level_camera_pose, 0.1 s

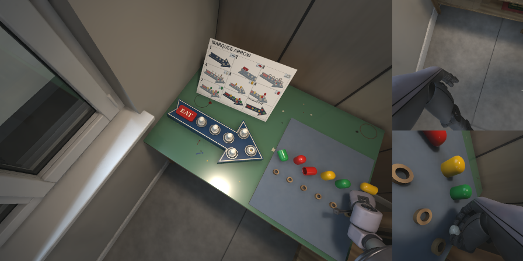R 703 899 -11, 44 83 -34, 40 16 90, 17, tips 15 31 124, 22 65 125, 5 63 125, -11 40 63, -27 38 57. L -159 1073 -440, 30 61 -73, 20 -79 -58, 96, tips 15 12 123, 26 -105 124, 5 -106 125, -16 -106 122, -40 -102 103. Base. Camera 1733, 0 93 36, 100 0 0
R676725247544583466540516590017t500500500i500500500m500500500r500500500l500500500 L460768140530561427520421442096t500500500i500500500m500500500r500500500l500500500 B500500500

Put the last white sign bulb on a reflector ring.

R672720249540585467536518591003t501509497i499492498m500495498r500500498l500500498 L460768140530561426519421442096
